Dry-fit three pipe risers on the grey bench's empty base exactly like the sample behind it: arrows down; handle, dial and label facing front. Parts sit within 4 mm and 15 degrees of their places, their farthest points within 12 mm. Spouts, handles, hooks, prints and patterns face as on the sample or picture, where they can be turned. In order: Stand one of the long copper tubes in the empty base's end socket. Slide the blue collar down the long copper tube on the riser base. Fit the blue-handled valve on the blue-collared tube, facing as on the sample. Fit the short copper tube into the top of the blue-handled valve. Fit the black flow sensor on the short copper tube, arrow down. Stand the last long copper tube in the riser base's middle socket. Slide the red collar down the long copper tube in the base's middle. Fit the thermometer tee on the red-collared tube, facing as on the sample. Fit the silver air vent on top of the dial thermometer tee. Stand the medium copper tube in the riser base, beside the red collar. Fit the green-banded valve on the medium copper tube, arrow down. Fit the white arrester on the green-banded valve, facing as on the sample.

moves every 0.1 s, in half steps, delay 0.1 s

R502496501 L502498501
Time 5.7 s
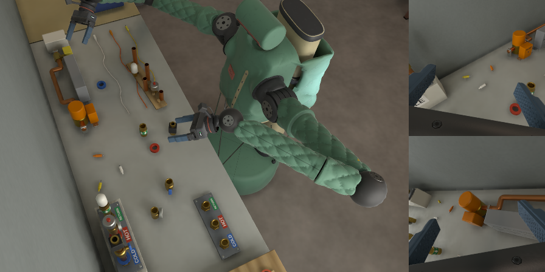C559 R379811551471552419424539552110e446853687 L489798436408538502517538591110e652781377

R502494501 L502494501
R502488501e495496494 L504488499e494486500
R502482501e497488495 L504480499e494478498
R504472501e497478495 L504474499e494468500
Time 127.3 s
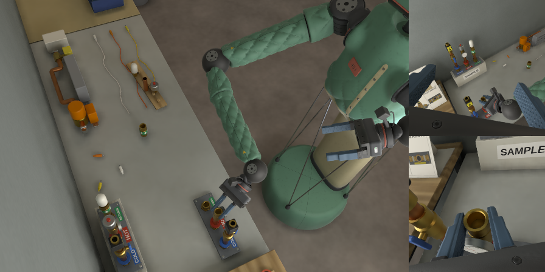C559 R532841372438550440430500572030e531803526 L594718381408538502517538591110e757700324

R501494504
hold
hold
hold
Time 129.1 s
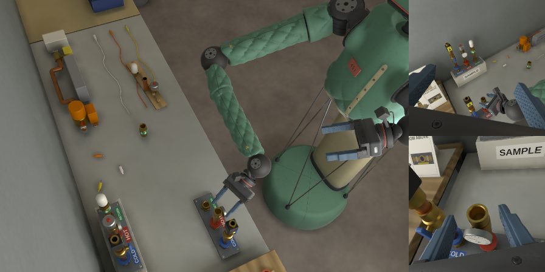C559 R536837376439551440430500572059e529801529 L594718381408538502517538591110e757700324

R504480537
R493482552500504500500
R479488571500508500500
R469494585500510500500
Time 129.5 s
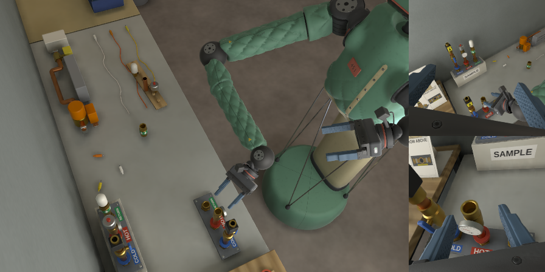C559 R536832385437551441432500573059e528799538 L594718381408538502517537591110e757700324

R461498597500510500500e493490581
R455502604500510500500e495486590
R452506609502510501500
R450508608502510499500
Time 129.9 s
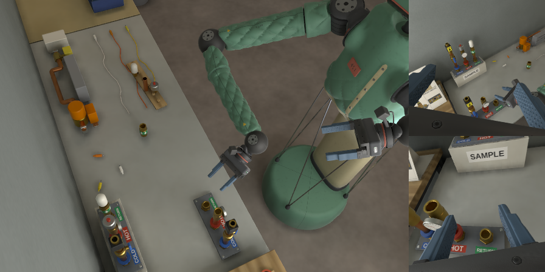C559 R529832403434551445437500577059e527797552 L594718381408538502517538591110e757700324

R449508610501512498500
R447510610500512500500
R451510604500510500500
R448510608500512500500
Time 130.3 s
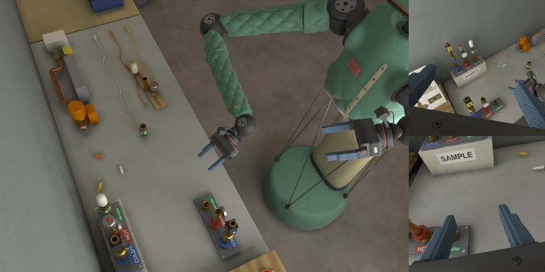C559 R519835425430552451443500582059e528795574 L594718381408538502517537591110e757701323

R450510608500512500500
R449510610500512500500
R450510606500510500500
R448510608501510498500e527472585
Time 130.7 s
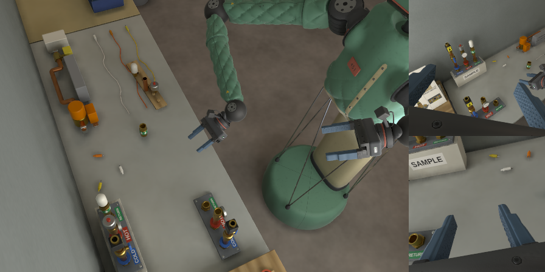C559 R507838449426552458450500587059e535791600 L594718381408538502517537591110e757701323

R450510606501512498500e528470577
R450508606500512500500
R450510606502512501500
R450512608502510501500
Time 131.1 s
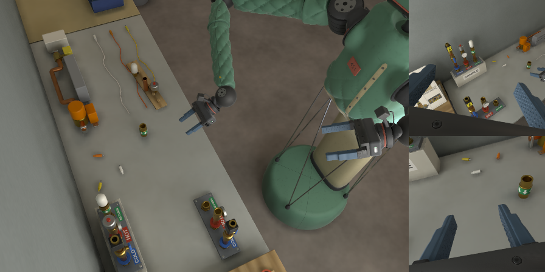C559 R497840468424553463457500590059e540786613 L594718381408538502517538591110e757701323

R450510606500510500500
R450510608500512500500
R450508608500512500500
R450510606500510500500
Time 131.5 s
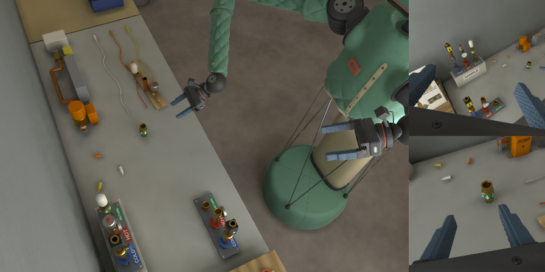C559 R486843491421553469464500593059e548781628 L594718381408538502517538591110e757701323

R451510604501510498500e534472549
R450510606501512498500e531470544
R450512606500512500500e530474540
R453514603500510500500
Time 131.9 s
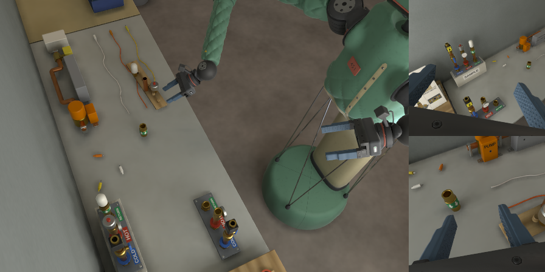C559 R476845512419554476471500596059e556775640 L594718382408538502517538591110e757701323

R454518601502510501500
R460518588502510501500
R468522576500510500500
R475520557
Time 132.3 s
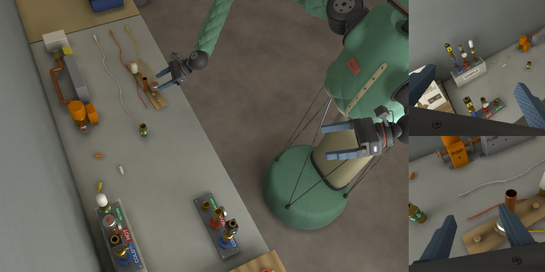C559 R466849533418554482478499598059e563771647 L594718382408538501517538591110e757701323

R486520535500504500500
R492518521
R498510506
R501502502502502501500
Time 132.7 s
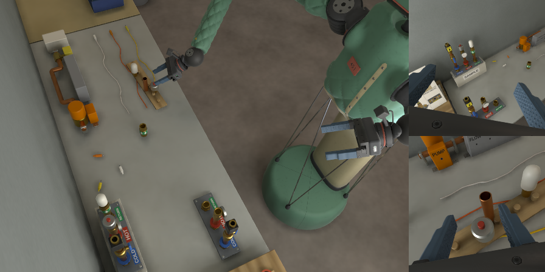C559 R462854541417554484481500598059e565771649 L593718382408538501517538591110e757701323

hold
R502496499500500500500
hold
R502496501
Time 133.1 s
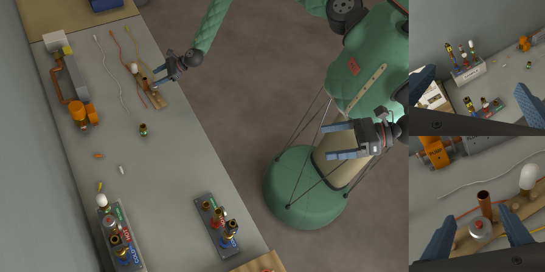C559 R462855542417554485482500598059e565771649 L593718382408538501517538591110e757701323

hold
hold
R502496499
R503496497
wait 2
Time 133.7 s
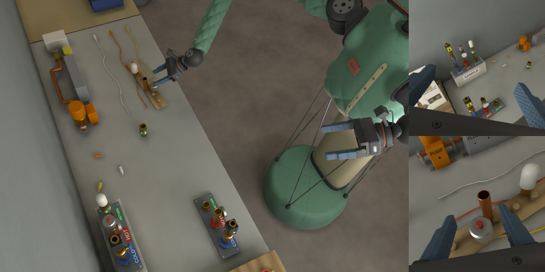C559 R462855541417554485482500598059e565771649 L593718382408538501517538591110e757701323

hold
R501506498
R499516498
R496532499
R492544498
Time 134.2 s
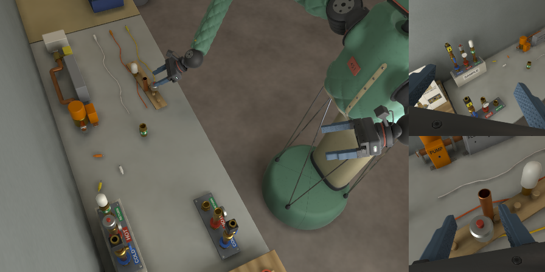C559 R461857541417554485482500598059e564772648 L594718382408538501517538591110e757701323

R491550495
R490546497500502500500
R494538498
R496522499500500500500
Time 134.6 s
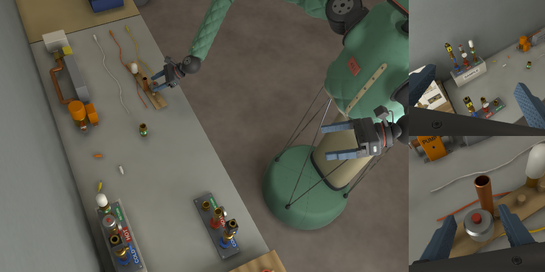C559 R459867540417554485482500598059e562777644 L593718382408538501517538591110e757701323

R500508500e491504489
Re492500491
hold
hold
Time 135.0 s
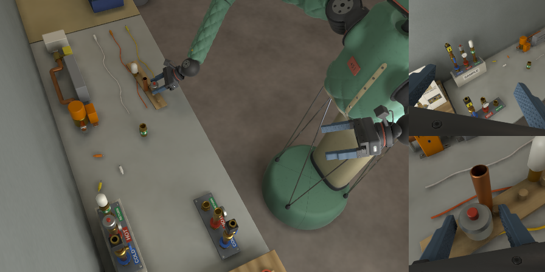C559 R458870541417555485482500598059e561778643 L593718382408538501517538591110e757701323

R501496498500500500460
R501496498500500500460
R502496501500500500460
R502496501500500500460
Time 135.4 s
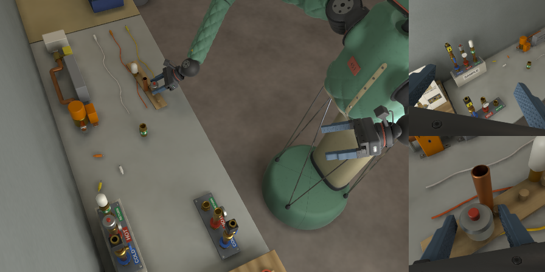C559 R458870540418555485482500598039e561778643 L593718382408538501517538591110e757701323

R502496501500500500461
hold
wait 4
R502486499
R504472499
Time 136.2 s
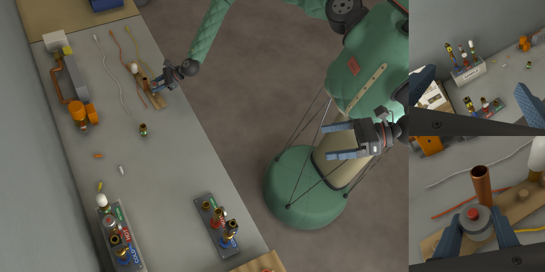C559 R458870540418555485482500598039e561778643 L593718382408538501517538591110e757701323

R506456495
R508448488500498500500
R517448463500494500500
R528450439499492502500
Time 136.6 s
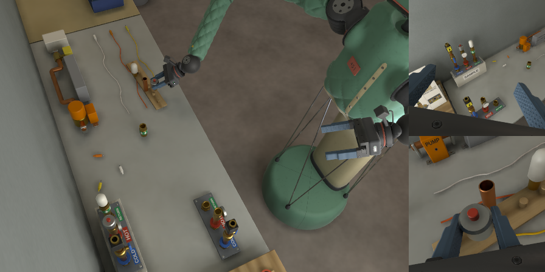C559 R459862539418555484481500598039e561775645 L593718382408538501517538591110e757701323

R537454415499490502500
R542458404500490500500
R545462396500490500500e462512458
R547466395500490500500e460514453
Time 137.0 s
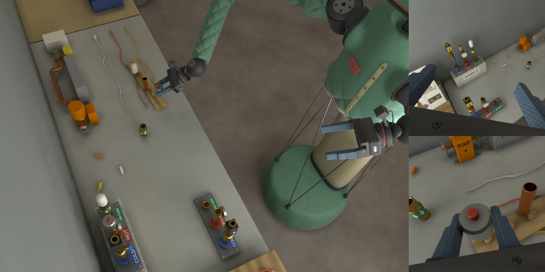C559 R467854521419555479475500597039e558776641 L593718382408538501517538591110e757701323

R548468393500488500500e459518448
R550470394500488500500e458518444
R550472394500488500500
R547472395500490500500
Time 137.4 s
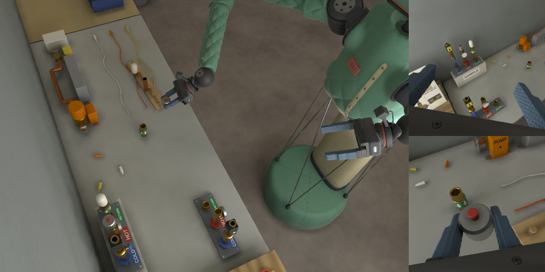C559 R476848499421555473467500594039e551779632 L593718381408538501517538591110e757701323

R548470391498488499500
R548472393499488502500
R547472397499490502500
R549472396500490500500
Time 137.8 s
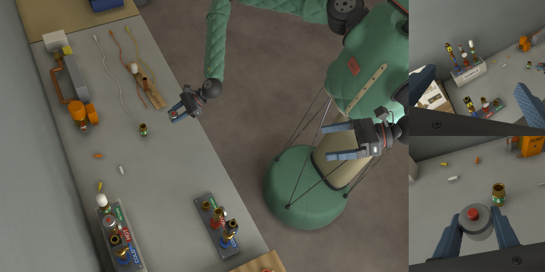C559 R486843477423554466460499591039e543783619 L593718381408538501517538591110e757701323

R550470394500488500500e459516413
R548472393500488500500e459512411
R547474397498490499500e464512410
R547472395498490499500
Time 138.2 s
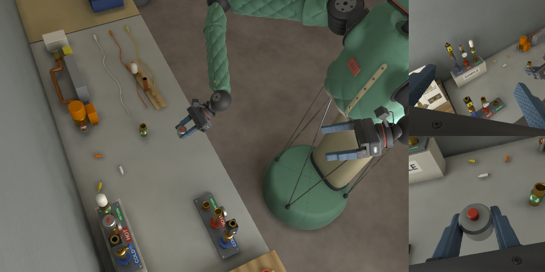C559 R495838455426555461453500588039e535786603 L594718381408538501517538591110e757701323

R549472396500488500500
R549472397500488500500
R549472397500488500500
R546472399500490500500
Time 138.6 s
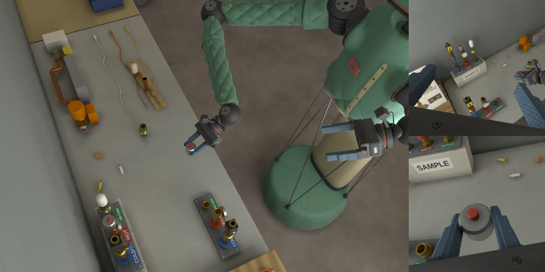C559 R505832432430555455446500584039e529789584 L594718381408538501517537591110e757701323

R547472397498490501500
R549472396498488501500
R549472397500488500500
R549472396500488500500e490492391
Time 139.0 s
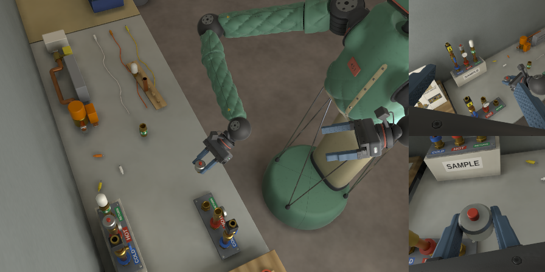C559 R516827408434554449439500579039e524790559 L594718381408538501517538591110e757701323

R549474396500490500500
R547478397500490500500
R545484401498490499500
R542490412498490499500
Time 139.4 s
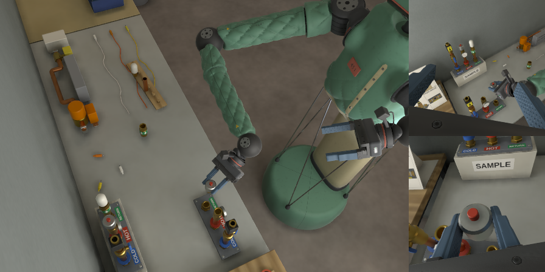C559 R524823388437555445434500575039e524789542 L594718381408538501517538591110e757701323

R535502429500492500500
R528510446500492500500
R518516466
R511516484498496501500
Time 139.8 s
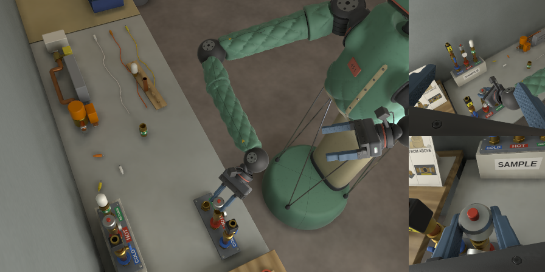C559 R531825373441555441430500571039e526790527 L594718381408538501517537591110e757700324

R503510497
R501502502
R501496502500500500500
hold
